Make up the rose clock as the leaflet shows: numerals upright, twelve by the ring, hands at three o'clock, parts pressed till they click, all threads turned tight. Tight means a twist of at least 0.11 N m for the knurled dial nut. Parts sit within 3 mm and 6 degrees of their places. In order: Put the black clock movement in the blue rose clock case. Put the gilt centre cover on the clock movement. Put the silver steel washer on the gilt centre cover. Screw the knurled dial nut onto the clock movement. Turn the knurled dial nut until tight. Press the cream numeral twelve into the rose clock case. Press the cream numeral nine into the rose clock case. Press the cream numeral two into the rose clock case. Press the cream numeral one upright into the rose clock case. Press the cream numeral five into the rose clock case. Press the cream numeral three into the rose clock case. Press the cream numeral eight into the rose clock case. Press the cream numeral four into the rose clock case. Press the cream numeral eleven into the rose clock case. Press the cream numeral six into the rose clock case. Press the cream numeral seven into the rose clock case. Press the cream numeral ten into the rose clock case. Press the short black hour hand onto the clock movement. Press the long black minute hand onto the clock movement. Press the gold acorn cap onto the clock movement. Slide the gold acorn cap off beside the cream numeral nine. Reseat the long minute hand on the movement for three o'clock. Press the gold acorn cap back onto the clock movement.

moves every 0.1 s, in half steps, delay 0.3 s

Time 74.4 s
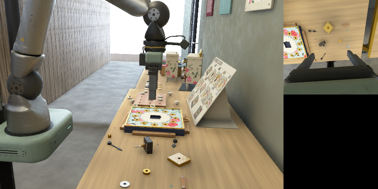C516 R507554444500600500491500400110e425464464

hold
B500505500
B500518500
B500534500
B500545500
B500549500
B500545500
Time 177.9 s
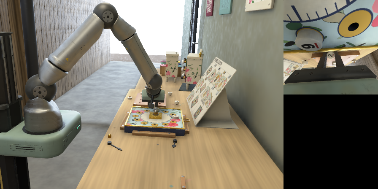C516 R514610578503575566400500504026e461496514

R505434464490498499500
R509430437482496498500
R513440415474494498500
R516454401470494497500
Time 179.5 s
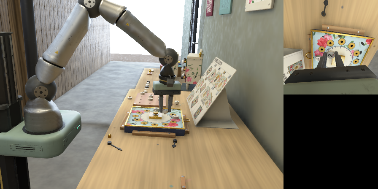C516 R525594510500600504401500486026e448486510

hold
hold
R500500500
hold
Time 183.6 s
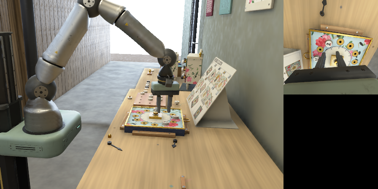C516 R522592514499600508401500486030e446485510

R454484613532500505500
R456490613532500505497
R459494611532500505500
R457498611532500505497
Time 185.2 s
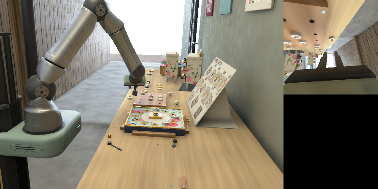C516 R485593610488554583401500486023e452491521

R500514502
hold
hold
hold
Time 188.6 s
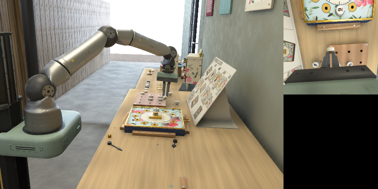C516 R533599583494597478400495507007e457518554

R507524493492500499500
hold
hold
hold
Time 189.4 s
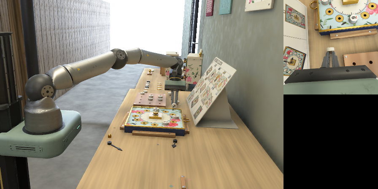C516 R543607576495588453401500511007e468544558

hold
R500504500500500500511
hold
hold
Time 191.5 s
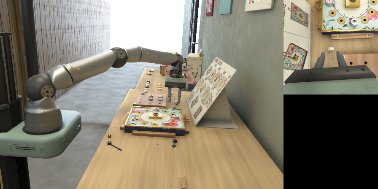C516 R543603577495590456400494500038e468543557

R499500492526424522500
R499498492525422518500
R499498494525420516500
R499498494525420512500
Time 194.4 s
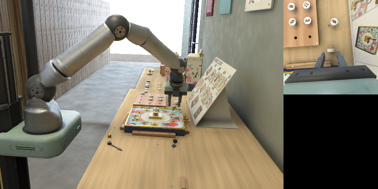C516 R542605569502595531600500492038e473507506

hold
R500504502500500498462
hold
R500500500500500500500
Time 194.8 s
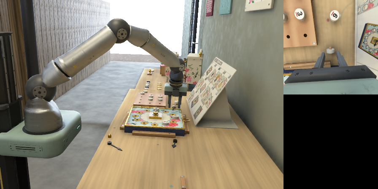C516 R542609569500599514600501493038e473510518

hold
hold
hold
hold
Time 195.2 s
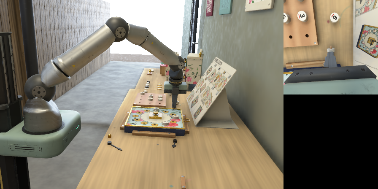C516 R542606569502599515600499492000e472509518

hold
R500514500
R500504500500500500537
R500502502
R498502502
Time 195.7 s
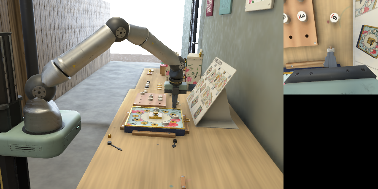C516 R542606569502599515600499493000e472509517

hold
hold
R500502498498500502500
R500504498496500502500
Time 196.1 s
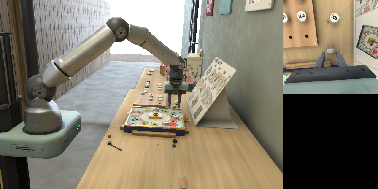C516 R542607570502599515600499493037e472509517

R500496498490500501500
R500486496482500502500
R500490498482500502500
R500500498484500501500
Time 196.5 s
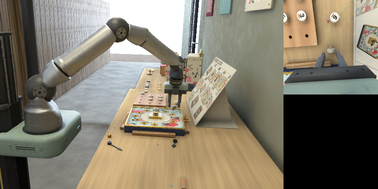C516 R542607569501599513600500493037e472509518

hold
hold
hold
hold
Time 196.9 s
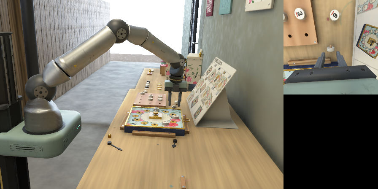C516 R542605569500600501600500492037e472511523

hold
R500494500508502499500
R500490500520502498500
R500490498542500498500
R500494498558500497500
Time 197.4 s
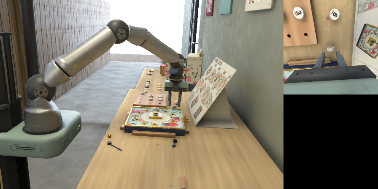C516 R542605569500600500600500493037e472511524

R502494496567502496500
R500498500567504494500
R502500498551502494500
R502500500530500497500
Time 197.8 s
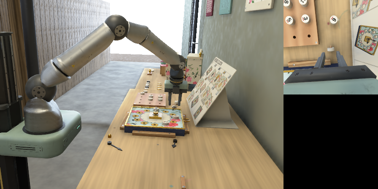C516 R542604568502596528600500492037e472506510

R500502504516500499500
R500502500
hold
hold
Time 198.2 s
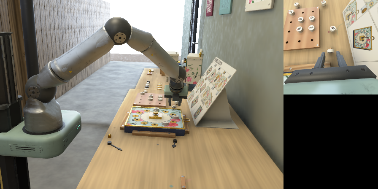C516 R542603568506579561600499490037e476510488

hold
R500514504500496500500
R501530510500492500500
R503536514
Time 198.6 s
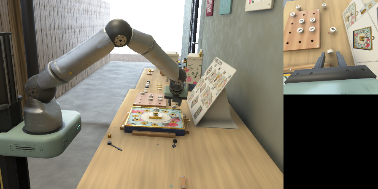C516 R542603569506578563600500490037e476511486

R501530512
R499518506
hold
R500500500
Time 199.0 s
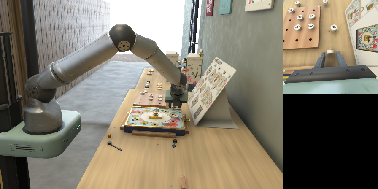C516 R542609571504578563600500494037e479515487

R500500500500500500463
R500500500
hold
hold
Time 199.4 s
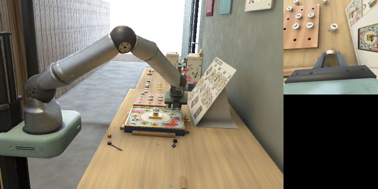C516 R542611571504578563600500494037e480516487

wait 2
R500484498498500500500
R499468492492500499500
R493454465472498498500
R489446435450496498500
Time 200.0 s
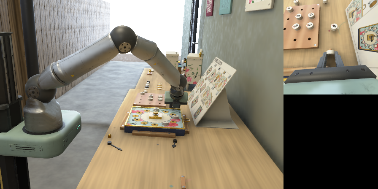C516 R542611571504578563600500494025e480516487

R487450411430494496500
R487464397418494495500
R487476389412494497500
R487482387412494497500
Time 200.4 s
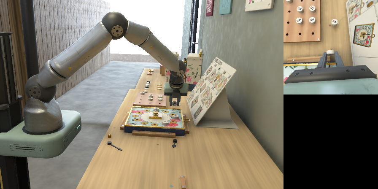C516 R541600561504591540600497496025e472505495

R487490387412494499500
R485494386412496499500
R487504395416496499500
R488508407426496502500
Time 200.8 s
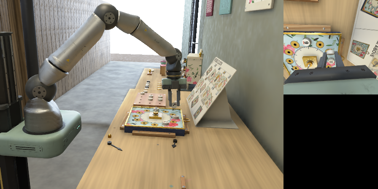C516 R538596537506598479600494504025e462497512

R494512433446496501500
R495516461468498501500
R497512484484500501500
hold
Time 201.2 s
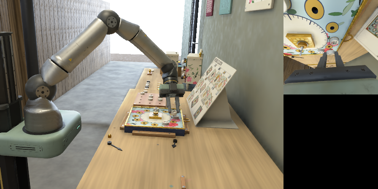C516 R535596516507571430600499509025e462502526

R500500500
hold
hold
hold
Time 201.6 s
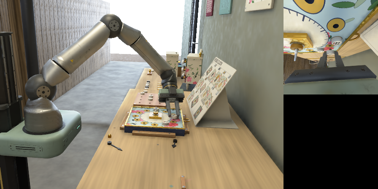C516 R534598512507563423600500509025e464506530

hold
R498508500500498500500
R498518502500496500500
R498520502
R500518500
R500512500
R500506500
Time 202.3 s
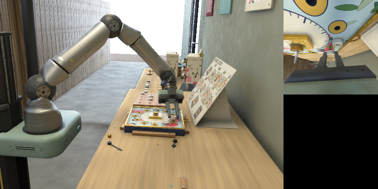C516 R534600512508563423599500511025e464506531

hold
hold
R500500500500500500510
R500500500500500500508
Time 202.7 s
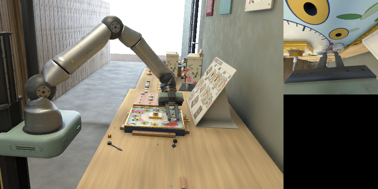C516 R534602512509563423599500511025e465507531

hold
hold
R500494500
R500484500504500500500
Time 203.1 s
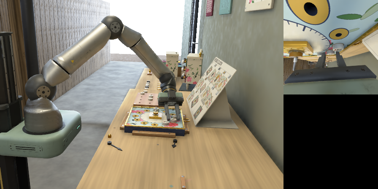C516 R534603512509563423599500511033e465507531

R500482502516500501500
R500488502536500505500
R500496502556500507500
R500500502572502508500
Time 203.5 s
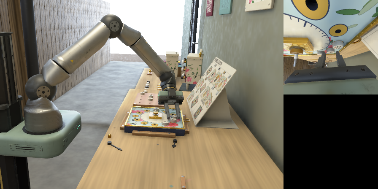C516 R534600512509565424599500511033e465506530

R498502504577500510500
R500502504576500508500
R502502504562500505500
R502504502542500504500
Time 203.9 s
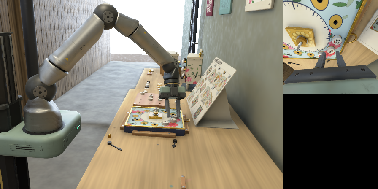C516 R534600513504591459599500511033e461497515

R502506502524500502500
hold
hold
hold
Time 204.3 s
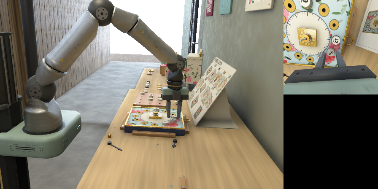C516 R534600514501600498599500511033e460493496

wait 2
R500508500
R498514500
R500518500
R500516500
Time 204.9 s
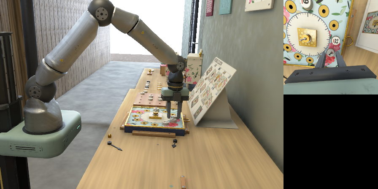C516 R534601514500600500599500511033e460493494

R500510500
hold
hold
R500500500500500500467
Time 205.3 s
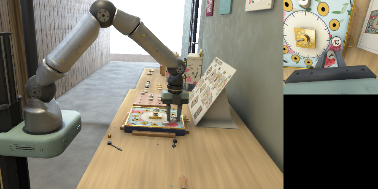C516 R534604514500600500599500511033e462494494

hold
hold
hold
R500500500500524502500
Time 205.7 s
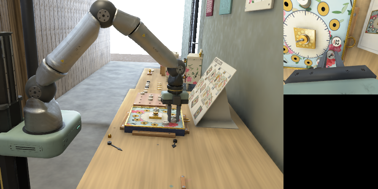C516 R534604514500600500599500511025e462495494

R500500500500566502500
R500500500500594500500
R500500500500600498500
R500500500500602500500
R500500500500604500500
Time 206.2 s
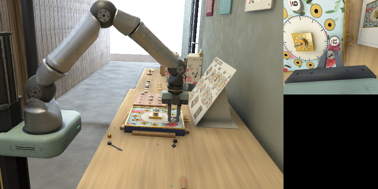C516 R534604514500600500599500488025e462495496

R500500500500604500500
R500500500500602500500
R500500500500602500500
R500500500500604500500
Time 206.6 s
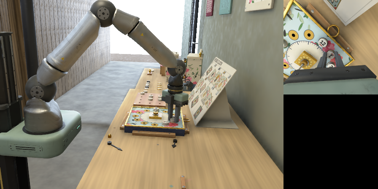C516 R534604514500600500562500422025e461494503

R500500500500602500500
R500500500500602500500e495504538
R500500500500602500500
R500500500500604500500
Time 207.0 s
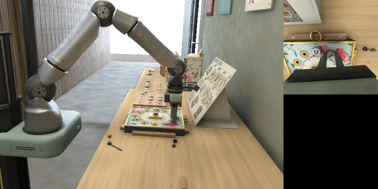C516 R534604514500600500488500401025e460494509

R500500500500604500500
R500500500500602500500
R500500500500602500500
R500500500500602500500
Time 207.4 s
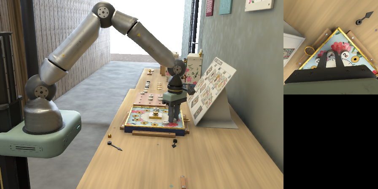C516 R534604514500600500421500438025e459495517

R500500500500604500500
R500500500500604500500
R500500500498580500500
R500500500498538500500
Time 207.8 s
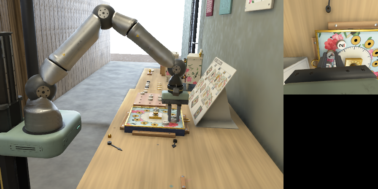C516 R534604514500600500401500511025e459497523

R500504500
R500508500
R500510500
R500514500
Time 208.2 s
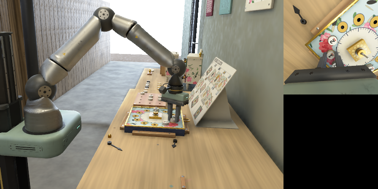C516 R534604514500600500422500563025e458499529

R500516500
hold
R500510500
R500502500
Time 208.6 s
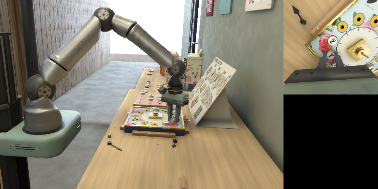C516 R534605514500600500422500563025e458499529

R500498500
R500496500
hold
hold
